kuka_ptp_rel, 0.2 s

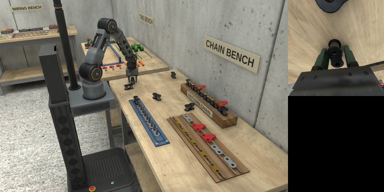R joints -32 29 121 0 30 -42, 388 201 21, 0 0 -100, -96 29 0, 45. Torso joints 539. Base. Camera -35 -1404 770, 27 84 -47, 95 -32 -4

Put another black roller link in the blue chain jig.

GRIP(21.5)
